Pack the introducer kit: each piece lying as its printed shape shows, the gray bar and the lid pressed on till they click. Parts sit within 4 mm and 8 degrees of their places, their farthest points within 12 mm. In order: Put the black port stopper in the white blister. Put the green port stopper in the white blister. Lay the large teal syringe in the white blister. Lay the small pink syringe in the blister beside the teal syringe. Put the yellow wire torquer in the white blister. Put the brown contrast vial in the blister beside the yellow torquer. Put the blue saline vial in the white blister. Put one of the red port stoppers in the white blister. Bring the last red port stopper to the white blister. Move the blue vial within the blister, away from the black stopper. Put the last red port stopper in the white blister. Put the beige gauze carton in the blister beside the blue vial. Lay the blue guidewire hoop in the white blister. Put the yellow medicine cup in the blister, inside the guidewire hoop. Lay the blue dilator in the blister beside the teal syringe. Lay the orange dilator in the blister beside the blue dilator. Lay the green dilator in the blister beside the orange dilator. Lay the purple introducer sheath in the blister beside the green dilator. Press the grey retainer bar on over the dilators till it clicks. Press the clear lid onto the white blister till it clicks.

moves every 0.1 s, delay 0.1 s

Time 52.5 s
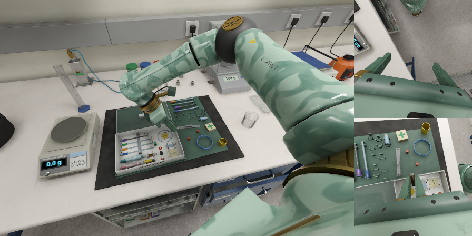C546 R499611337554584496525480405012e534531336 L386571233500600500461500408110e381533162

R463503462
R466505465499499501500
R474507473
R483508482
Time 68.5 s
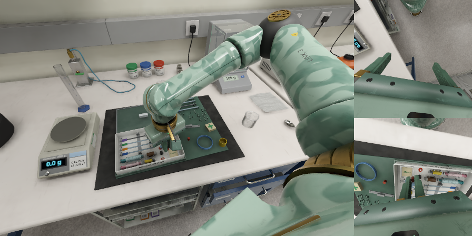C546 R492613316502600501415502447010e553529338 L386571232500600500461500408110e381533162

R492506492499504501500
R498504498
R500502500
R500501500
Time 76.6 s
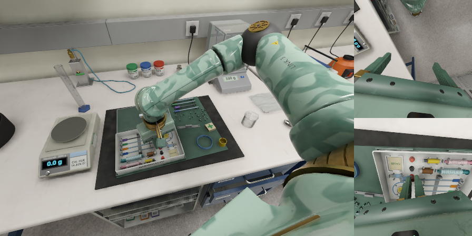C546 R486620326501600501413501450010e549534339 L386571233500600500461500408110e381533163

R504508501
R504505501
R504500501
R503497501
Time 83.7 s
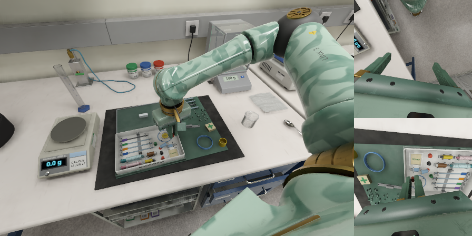C546 R504610331500600500413500450010e571529336 L386571232500600500461500408110e381533162

R535524512
R521526507500500499500
R509522503
R503515501
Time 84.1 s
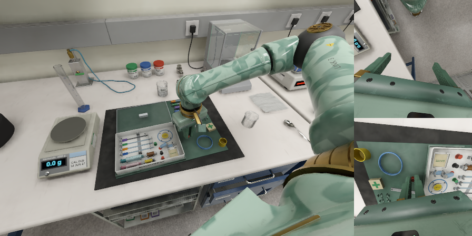C546 R514620335501600499413501450010e579535334 L386571232500600500461500408110e381533162

R500509500
R500505499
R500503499
hold
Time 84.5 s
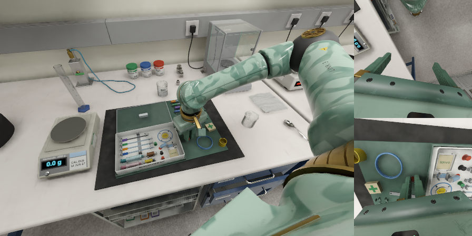C546 R514623335501600500413501450010e579537334 L386571232500600500461500408110e381533162

R500500500
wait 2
R500500500500500500510
R500500500500500500508
hold
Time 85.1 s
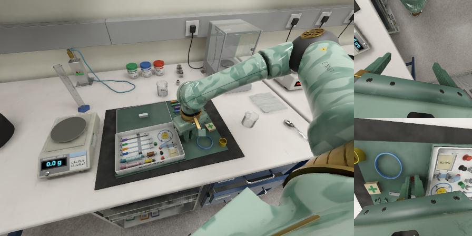C546 R514623335501600500413501450020e579537334 L386571232500600500461500408110e381533162

hold
R500498499
R500491499
R500483499500499500500
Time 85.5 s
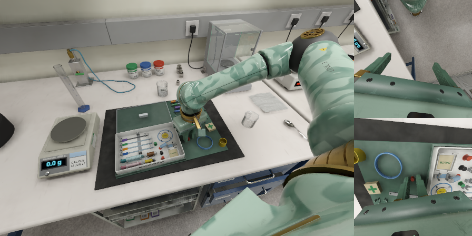C546 R514622334501600500413501450018e579536334 L386571232500600500461500408110e381533162

R496479498500493500500
R492479497500488500500
R489483496500484499500
R488488496500481499500
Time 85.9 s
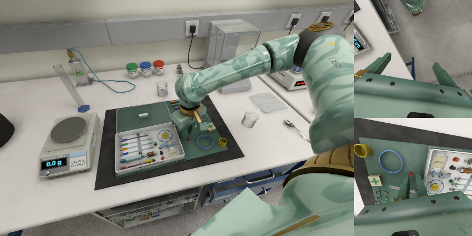C546 R512614334501600500420501440018e577532334 L386571232500600500461500408110e381533162

R487492496500481499500
R488495495499481499500
R488497495499481500500e487497503
R488498496500480500500
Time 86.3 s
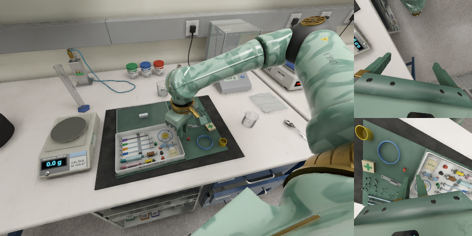C546 R507611332503600500438501421018e573532335 L386571232500600500461500408110e381533162

R487498495500480500500
R487499495500481499500
R487500495500481499500
R488500495500481500500
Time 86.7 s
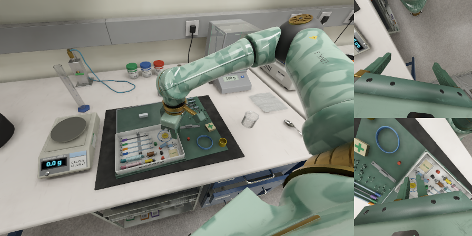C546 R501610330504600500468501405018e565531337 L386571232500600500461500408110e381533162

R488500495500481500500
R488501496500481500500
R488502496499481500500
R487502495499481500500
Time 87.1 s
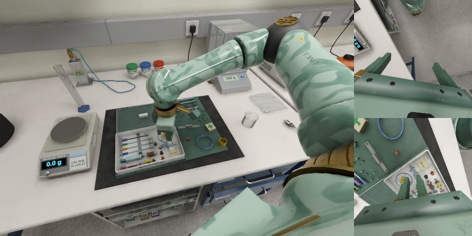C546 R495611328504600501497501400018e560533338 L386571232500600500461500408110e381533162

R488503495500482500500
R489505496500483499500
R491506497500487500500
R494507498500491500500
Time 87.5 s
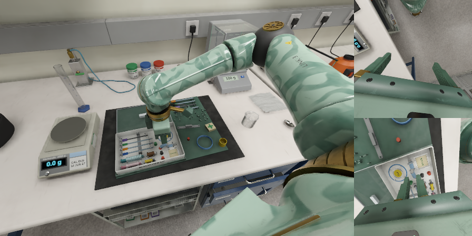C546 R490613327505600501523500403018e554536338 L386571232500600500461500408110e381533162

R498506499
R500504499
hold
hold
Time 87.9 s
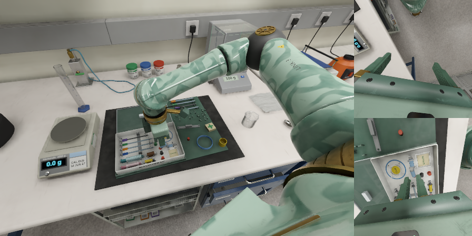C546 R489615326505600501529500404018e553537338 L386571232500600500461500408110e381533162

R500500500
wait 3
R501506500500499500500
R501513500
R501513500
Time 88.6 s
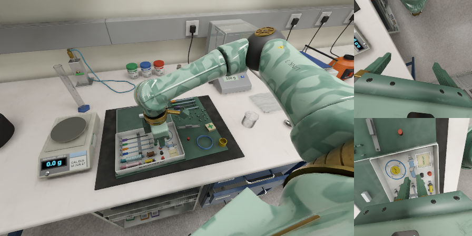C546 R489617326505600501529500404018e553539338 L386571233500600500461500408110e381533162

R500508500
R500505500
R501504500
hold
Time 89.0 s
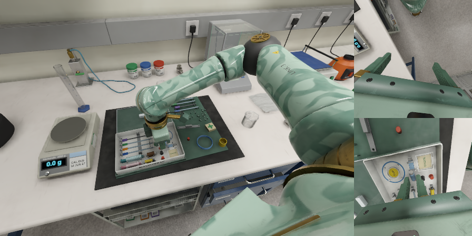C546 R489621326505600501529500404018e553541338 L386571232500600500461500408110e381533162

R500500500
R500499500500500501491
hold
hold
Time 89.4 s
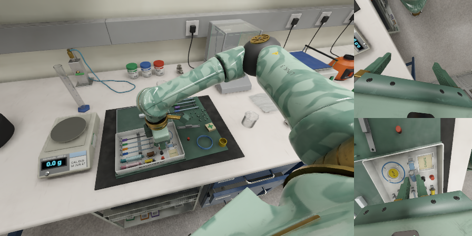C546 R489621327504600501529500404011e553541338 L386571232500600500461500408110e381533162

hold
R500499499
R500493499500500500496
R501486500
R502484501499500504500
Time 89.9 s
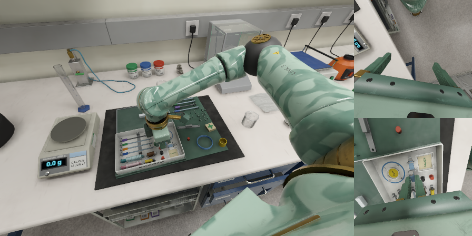C546 R489619326504600501529500404012e554539338 L386571232500600500461500408110e381533162

R504487500497500509500
R507491501496501513500
R508495501495501515500
R508498501495501517500
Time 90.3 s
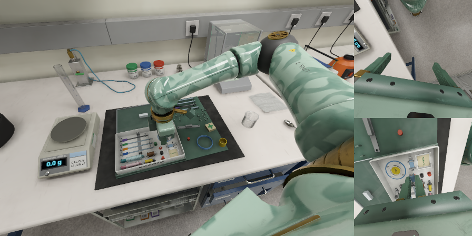C546 R491615327492600498529500404012e563540338 L386571232500600500461500408110e381533162

R508500501495501517500
R507501501495501517500
R506501501496501515500
R505502501497501512500
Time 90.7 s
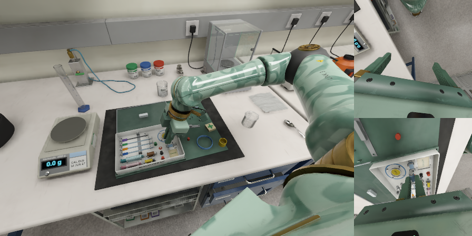C546 R494615327465593490527500404012e585546331 L386571232500600500461500408110e381533162

R504504500498501508500
R502504500499500504500
R501503500
R500502500
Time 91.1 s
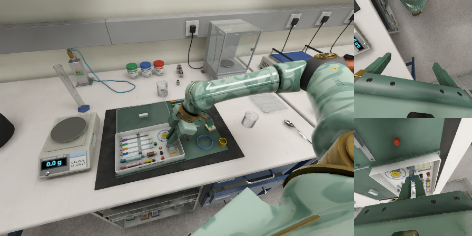C546 R495616327455589488527501404012e589548329 L386571232500600500461500408110e381533162

R500502499
hold
hold
hold
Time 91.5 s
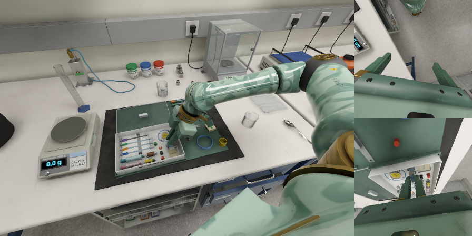C546 R495617327455589488527500404012e589548329 L386571232500600500461500408110e381533162

R500505500
R500510500500501501500
R500509500
R500506500
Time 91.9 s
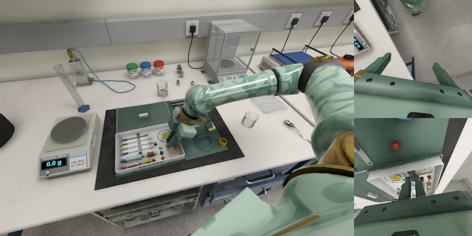C546 R495620327455588488526501403012e589550329 L386571232500600500461500408110e381533162

R500504500
R500503500
hold
hold
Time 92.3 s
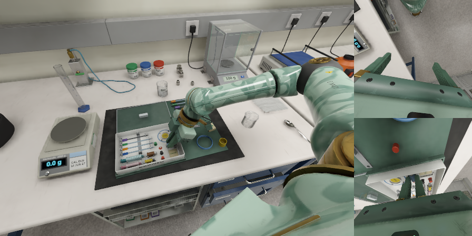C546 R495622327455588488526501403012e588550329 L386571233500600500461500408110e381533162

R501500500500500500510
R501500500500500500505
hold
R500500499
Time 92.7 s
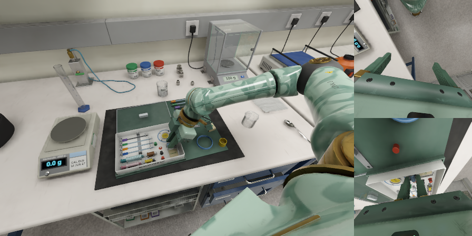C546 R495622327455588488526501403017e588550329 L386571232500600500461500408110e381533162

R500499499
R500493500
R501486500
R505482502501500496500
R511482504502500492503
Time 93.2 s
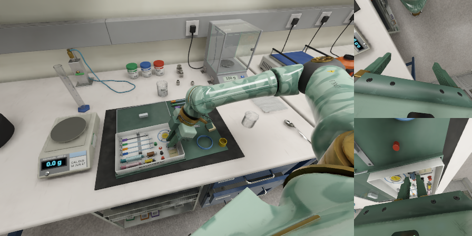C546 R496618327455589489526501403017e589548329 L386571232500600500461500408110e381533162

R516487506503500488500e497485503
R521494508504500485500e494485504
R524499510504500483500
R525501510504500483500
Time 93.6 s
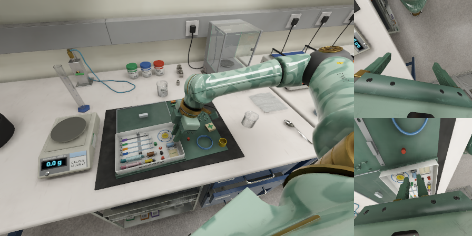C546 R503613330473596493526500403020e588543330 L386571233500600500461500408110e381533162

R524502509504500483500
R521504508504500484500
R516507507503500488500
R511509505502500492500
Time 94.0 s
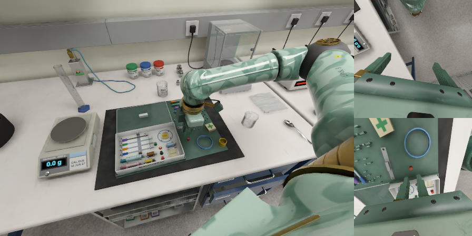C546 R513615334496600498526499403020e584540332 L386571233500600500461500408110e381533162

R506507502
R502504500
R500502499
hold
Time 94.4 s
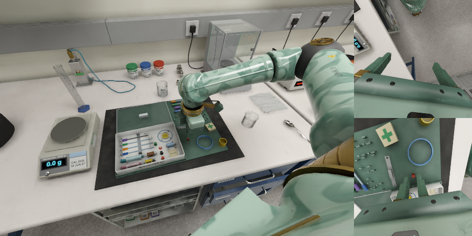C546 R515617335501600499526499403020e583541332 L386571233500600500461500408110e381533162

hold
hold
R501506500
R501512500
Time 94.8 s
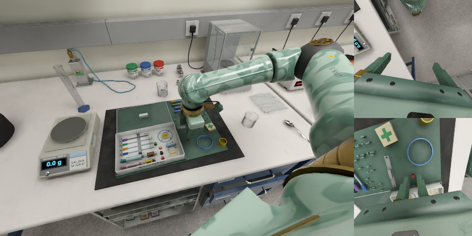C546 R515619335501600499526499403020e583542333 L386571233500600500461500408110e381533162

R501512499
R500509500
R500506499
R500503500
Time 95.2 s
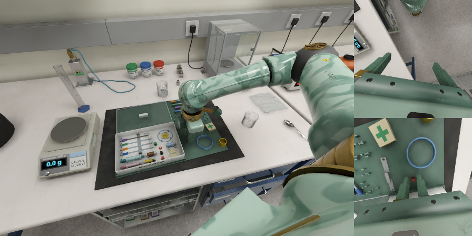C546 R515623335501600499526499403020e583544333 L386571233500600500461500408110e381533162

R500501500501500499500
hold
hold
R501500500500500501488
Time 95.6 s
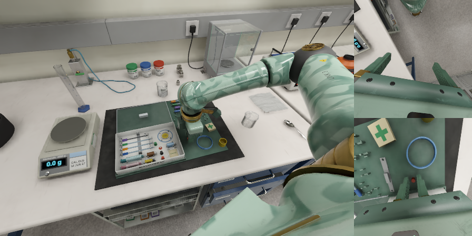C546 R515623335502600500526500403020e582544333 L386571233500600500461500408110e381533162

hold
hold
hold
R500498499500500499497
R499492499500500500505
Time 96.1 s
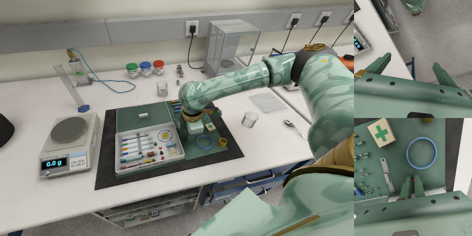C546 R516624335501600500526500403010e582544333 L386571233500600500461500408110e381533162

R497483499
R490473496
R480468492
R466476486
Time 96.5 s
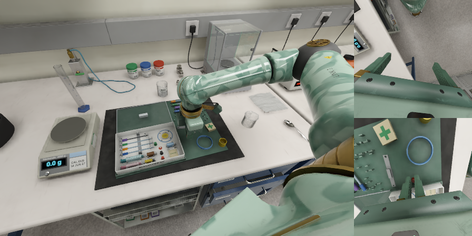C546 R513617334501600500526500403010e582541333 L386571233500600500461500408110e380533162

R455488483
R453501482
R458510484
R472516489
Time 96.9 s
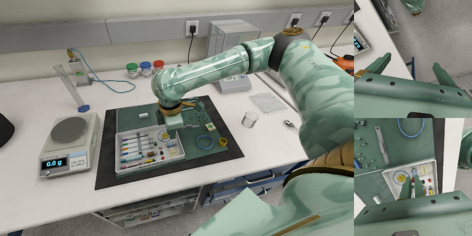C546 R494611327502600500526500403010e559538338 L386571233500600500461500408110e381533162

R487518494
R496514498
R499507500
R501503500
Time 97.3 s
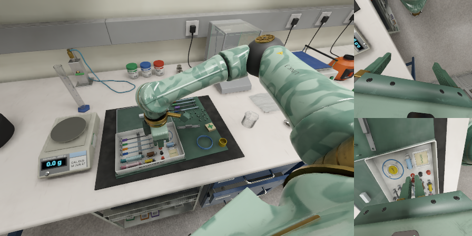C546 R488618325501600500526500403010e554542338 L386571233500600500461500408110e381533162

R501501500
hold
hold
R500500500
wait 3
